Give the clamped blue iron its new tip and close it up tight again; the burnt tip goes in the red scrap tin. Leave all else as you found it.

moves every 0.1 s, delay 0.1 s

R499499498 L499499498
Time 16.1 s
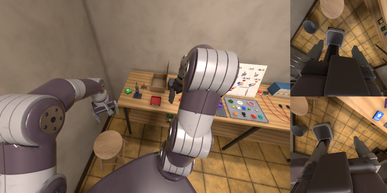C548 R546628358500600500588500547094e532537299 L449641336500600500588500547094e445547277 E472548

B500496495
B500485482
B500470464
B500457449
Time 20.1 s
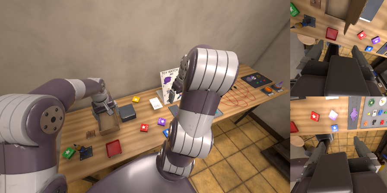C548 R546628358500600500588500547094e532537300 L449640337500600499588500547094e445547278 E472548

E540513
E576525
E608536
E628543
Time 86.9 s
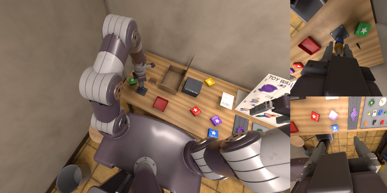C564 R627622284500600500594500465094e573533256 L492676360500600500449500586035e481558328 E520564

L499499499501447500500
L500499499501470500500
L500499499500490500500
L499500499
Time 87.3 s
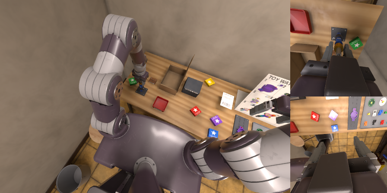C564 R627622284500600500594500465094e573533256 L492676360500600500414500552035e481558328 E520564

hold
hold
L499499499500500500464
hold
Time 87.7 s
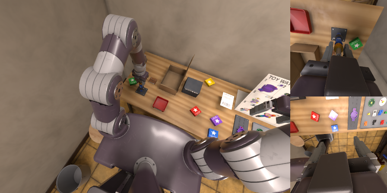C564 R627622284500600500594500465094e573533256 L491676360500600500414500552026e481558328 E520564

L500499499
hold
L500499499500502500500
L500499499500520500500
L500499499500544500500
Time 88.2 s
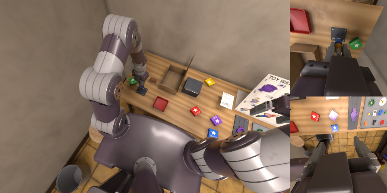C564 R627622284500600500594500465094e573533256 L492676360500600500416500554026e481558328 E520564

L500499499500559500500
L500499499500562500500
L500499498500563500500
L500499498500563500500
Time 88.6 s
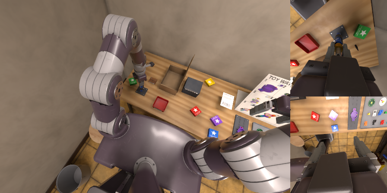C564 R627622284500600500594500465094e573533255 L492676360500600500482500598026e481558328 E520564

L501499498500563500500
L501499498500563500500
L500499497500563500500
L500499497500563500500
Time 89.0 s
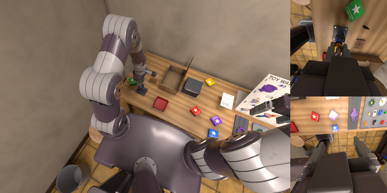C564 R627622284500600500594500465094e573533255 L492676360500600500566500575026e481558328 E520564

L500499497500563500500
L500499497500562500500
L500499497500563500500
L500499496500563500500
